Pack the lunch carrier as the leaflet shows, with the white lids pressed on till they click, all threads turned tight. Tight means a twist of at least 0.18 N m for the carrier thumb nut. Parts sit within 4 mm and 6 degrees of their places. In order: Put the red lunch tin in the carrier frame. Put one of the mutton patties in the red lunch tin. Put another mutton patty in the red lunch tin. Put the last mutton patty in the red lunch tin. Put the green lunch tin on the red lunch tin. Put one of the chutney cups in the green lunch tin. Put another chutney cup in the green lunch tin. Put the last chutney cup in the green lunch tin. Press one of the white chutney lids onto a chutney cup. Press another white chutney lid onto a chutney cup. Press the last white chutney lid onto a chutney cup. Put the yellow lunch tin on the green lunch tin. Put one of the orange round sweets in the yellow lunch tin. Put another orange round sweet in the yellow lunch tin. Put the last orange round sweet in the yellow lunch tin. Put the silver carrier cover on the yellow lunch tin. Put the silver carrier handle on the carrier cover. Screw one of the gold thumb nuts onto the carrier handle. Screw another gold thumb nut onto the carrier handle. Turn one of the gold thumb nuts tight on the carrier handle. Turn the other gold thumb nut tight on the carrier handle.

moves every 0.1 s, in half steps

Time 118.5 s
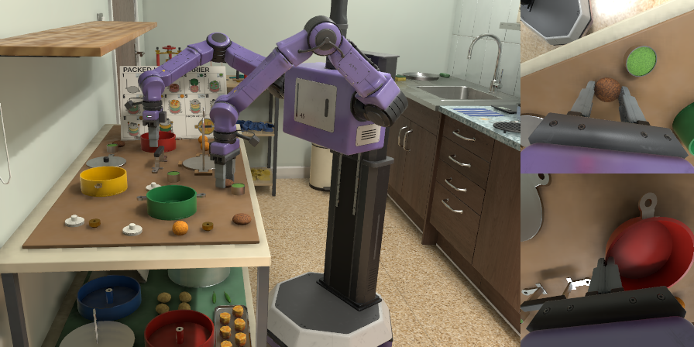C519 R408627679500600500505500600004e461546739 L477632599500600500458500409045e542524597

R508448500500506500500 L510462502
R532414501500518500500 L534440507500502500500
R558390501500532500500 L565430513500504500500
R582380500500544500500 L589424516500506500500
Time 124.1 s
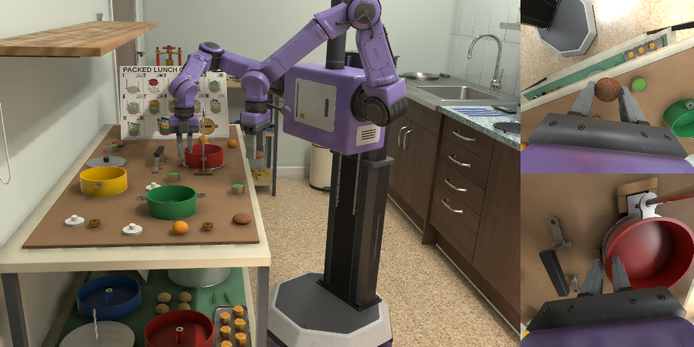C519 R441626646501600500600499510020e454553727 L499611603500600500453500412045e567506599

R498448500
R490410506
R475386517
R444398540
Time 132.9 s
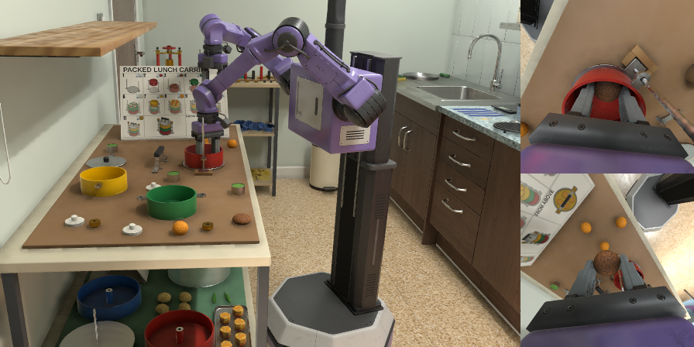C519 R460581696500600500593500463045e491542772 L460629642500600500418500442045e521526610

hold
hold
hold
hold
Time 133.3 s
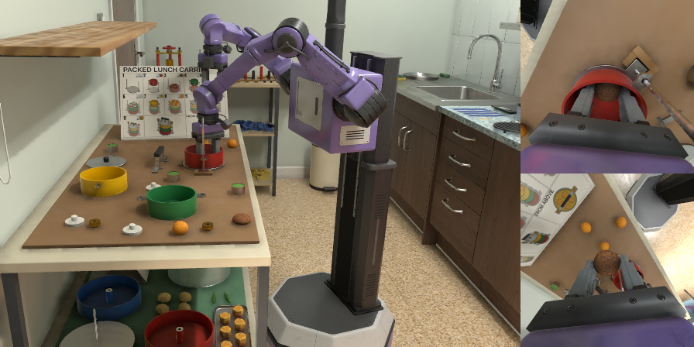C519 R460581696500600500593500463045e491542772 L460629642500600500418500442045e521526610

hold
L500500500500500500505
hold
hold
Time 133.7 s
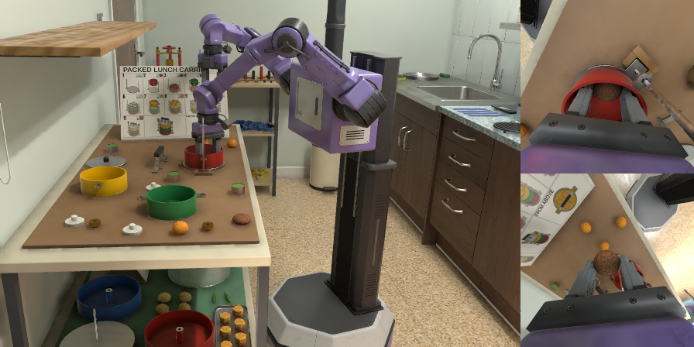C519 R460581696500600500593500463045e491542772 L460629642500600500418500442050e521526610

hold
hold
hold
L500488498
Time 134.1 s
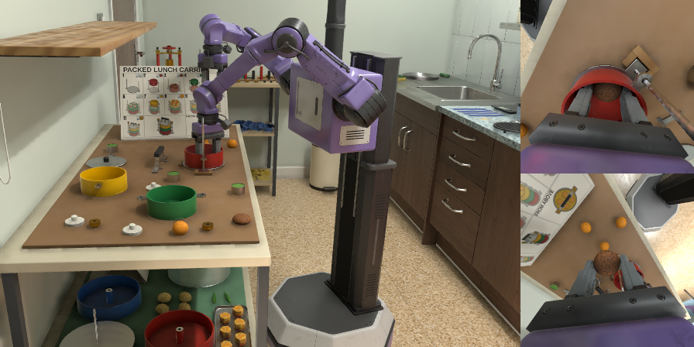C519 R460581696500600500593500463045e491542772 L460629642500600500418500442050e521526610

L500466498
L500430500
L500394500
L500366502
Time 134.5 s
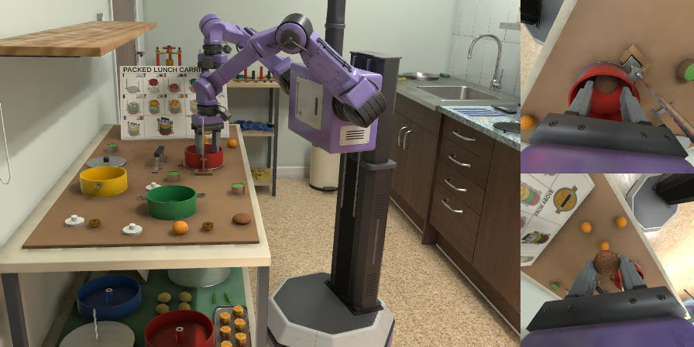C519 R459581696500600500593500463045e491542772 L460620642500600500418500442050e525522609

L500352500
R497492488500492500500 L502348498
R493480468500480500500 L502348494
R487462438500460500500 L509364474502492500500
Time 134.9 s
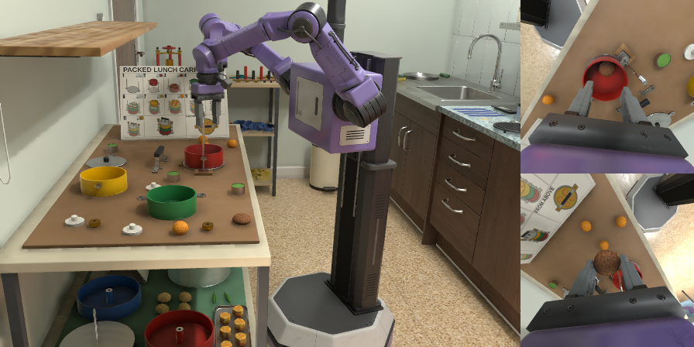C519 R459580694500600500594500467045e490540771 L460594642500600500418499442050e533515607

R482444411500442500500 L519394437502482500500
R479434391500428500500 L530440401500472498500
R479434383500422500500 L537492374500466498500
R479444387498418500500 L540532366500464498509
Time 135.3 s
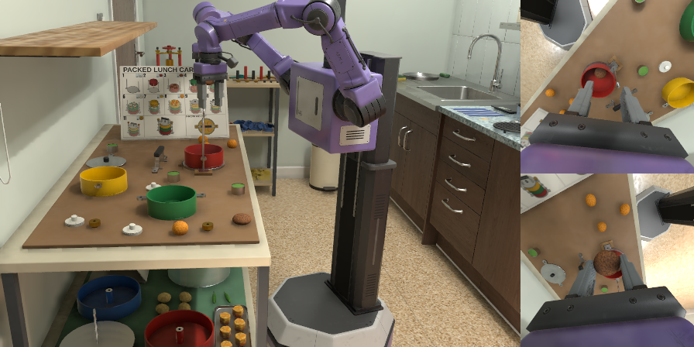C519 R456570678500600501600500504045e485530755 L464581628500600500427500432050e542510600

R477458395498418500500 L540552364500462500500
R480478407498418500500 L542558364498462500500
R482500417498420500500 L542560364498460500500
R485522427498420500500 L542560364500462498500
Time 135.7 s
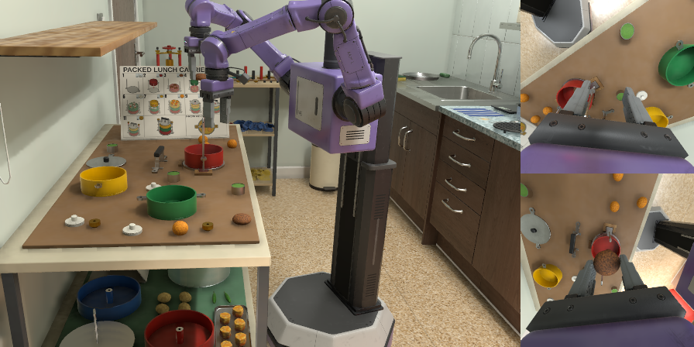C519 R452565661500600500587499550045e482525738 L471590605499600500444500417059e549508590

R487544438500420500500 L542560364500462498500
R488568448500418502500 L540558366500462498500e524510447
R490590460500420502500 L540558364498460500500
R493608470498420500500 L540558366498460500500
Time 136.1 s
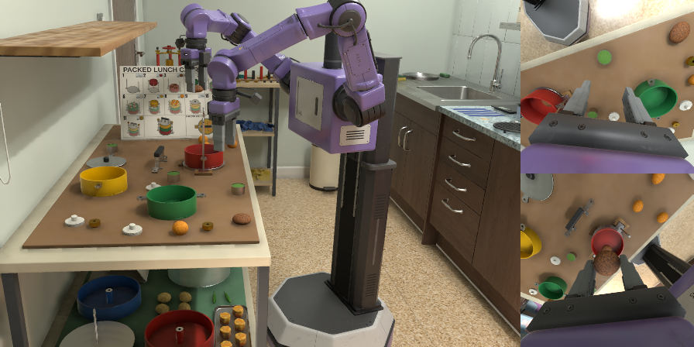C519 R450575651500600501554499584045e478528730 L478601582500600501464501407059e554509581

R495624478498420500500 L542560364498462500500
R497636484498424500500 L542560364498462500500
R497646486500432500500 L542560364498462500500
R498648490500444500500 L540558366498462500500
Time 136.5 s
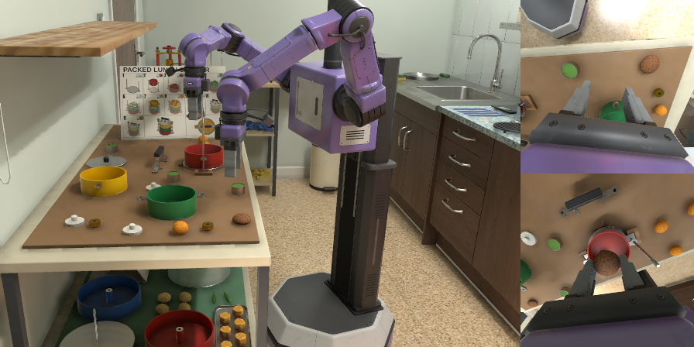C519 R450597648500600500511500599045e471537729 L485611559500600500487500401059e556513573

R500650492500458500500 L540556368498464500500
R500638496498472500500 L533554386498468500500e496534452
R500618498 L524552417500476500500
R500588500 L514542451500486500500
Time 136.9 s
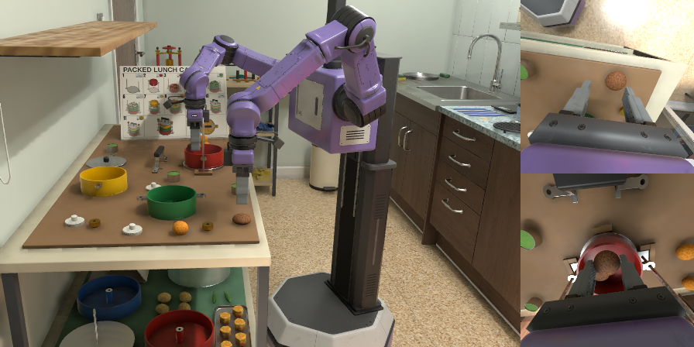C519 R449619647500600500492500600045e466548727 L491619540500600500504500400059e556518565

R500562500 L505524478498494500500
R500538502500500502500
hold
R500506502
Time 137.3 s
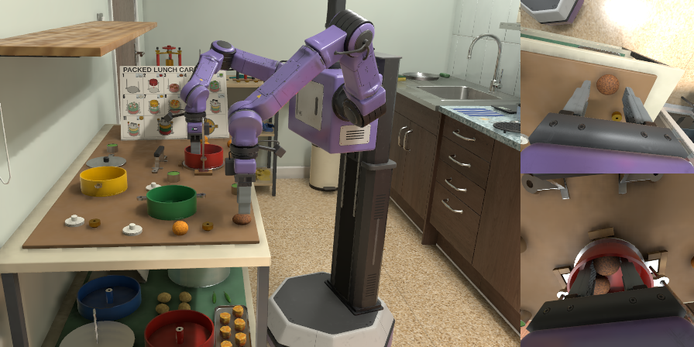C519 R449630647500600500491500600045e465552726 L492624536500600500509500400059e555520563

R502500500500500500500
L500500500
hold
R500500500
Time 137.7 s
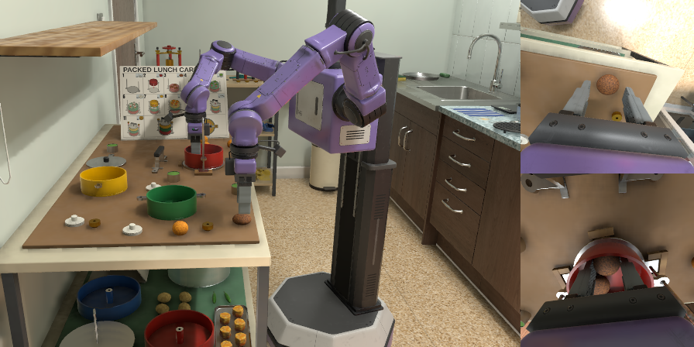C519 R449630647500600500491500600045e465552726 L492624536500600500509500400059e555520563

hold
hold
R498500502
hold
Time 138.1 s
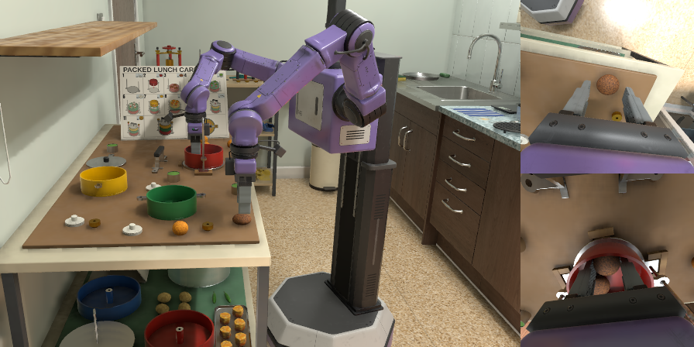C519 R449630647500600500490500600045e465552726 L492624536500600500509500400059e555520563

hold
R500500500
hold
R500500500500500500505 L500502500
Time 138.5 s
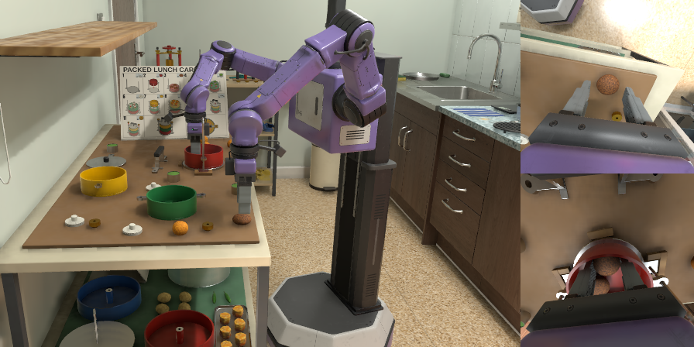C519 R449630647500600500491500600045e465552726 L492624536500600500509500400059e555520563

L502518498
L502534498500500500497
L504548496
R500498500 L502548498500500500497
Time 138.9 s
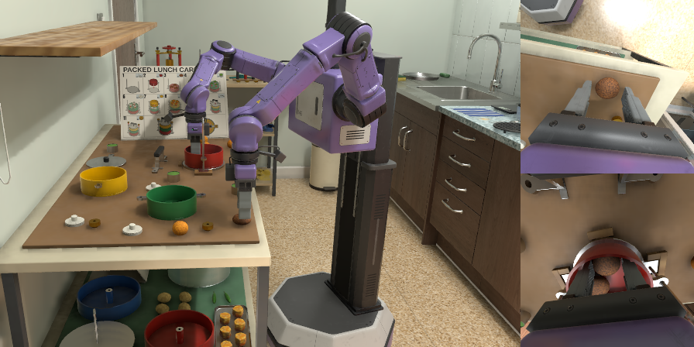C519 R449630647500600500491500600050e465552726 L492628536500600500509500400056e553521562

R500478500 L502534498
R500452500 L500516500500500500497
R498414502
R494394506 L500498500500500500497
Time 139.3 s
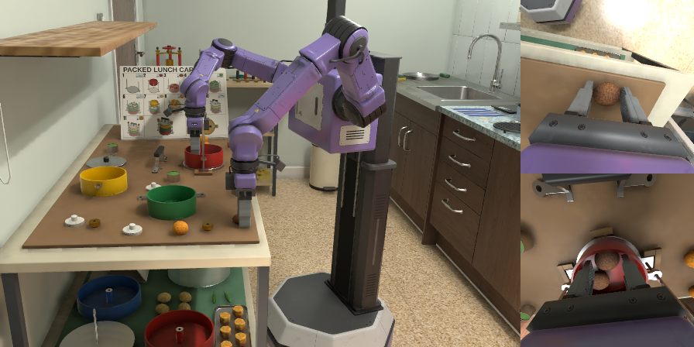C519 R449623647500600500491500600050e466549727 L492633535500600500509500400050e551523561

R473398519
R446424536 L500498500500500500497
R412466556
R389496569
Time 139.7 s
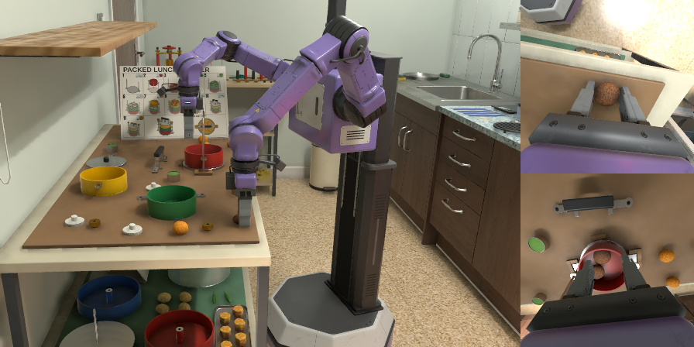C519 R442609652500600500491500600050e469543731 L493632535500600500509500400045e551523561

R375512577
R371512580
R371508578
R373504576
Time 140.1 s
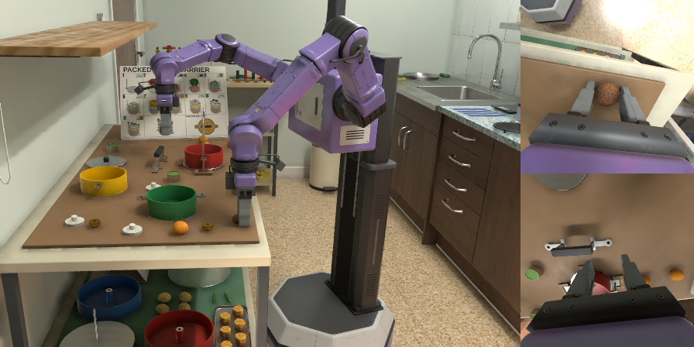C519 R420611665501600500491500600050e468546734 L492632536500600500509500400045e551523561

R391502565
R412502552
R447500530
R475500513
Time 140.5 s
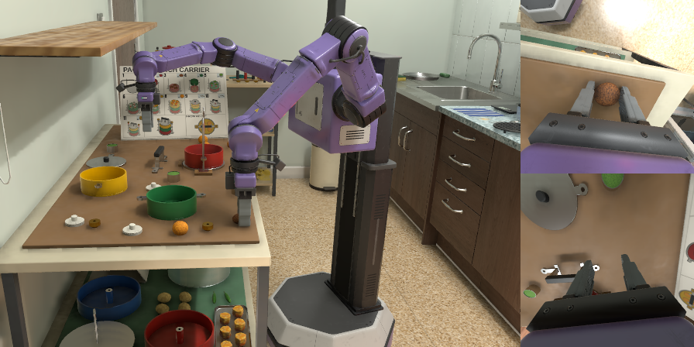C519 R404611675501600500491500600050e466549731 L492632536500600500509500400045e551523561

hold
R500500500
hold
L500498502
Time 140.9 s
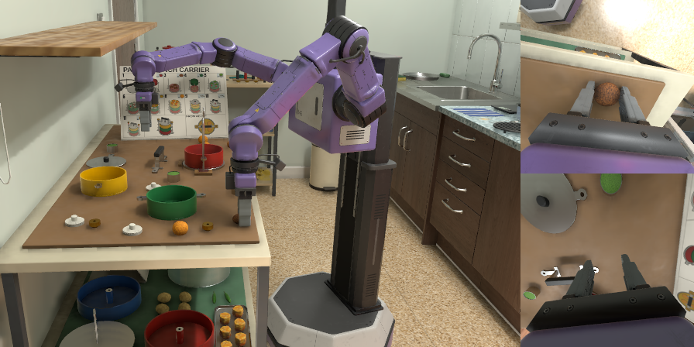C519 R403611675500600500490500600050e466549731 L492632535500600500509500400045e551523561

L500480508500502500500
L501462520500510500500
L498454554500526500500
L498460590500544500500
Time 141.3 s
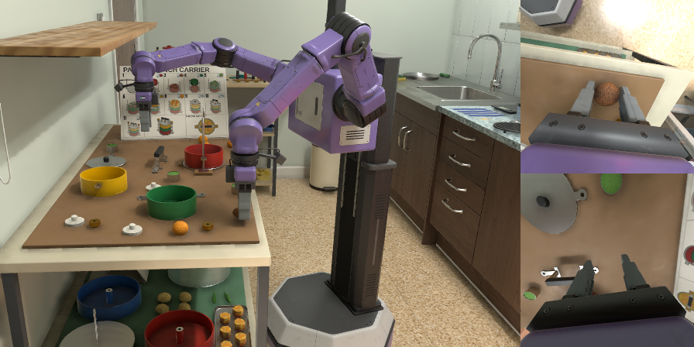C519 R403611675500600500491500600050e466549731 L492628539500600500503500400045e553520563

L495466624500560500500
L496470640500570500500
L496470648500574500500e519474529
L496468650500576500500
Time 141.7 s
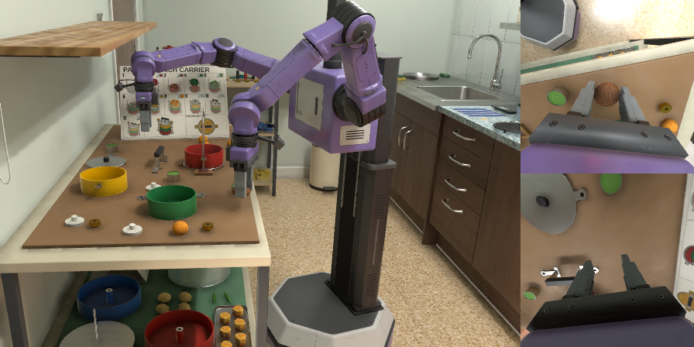C519 R403611675500600500491500600050e466549731 L492622561500600499466499406045e556514570

L495468652502576500500
L491466653502576498500
L485466651502578498500
L478464649500578500500
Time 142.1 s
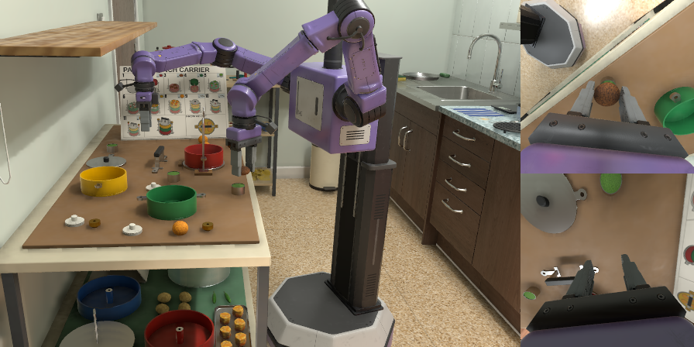C519 R403611675500600500491500600050e466550731 L490617586500600499429500430045e556512575

L470464647502578500500
L462462646502578500500
L450460642502578500500
L440460641502578500500e429520533
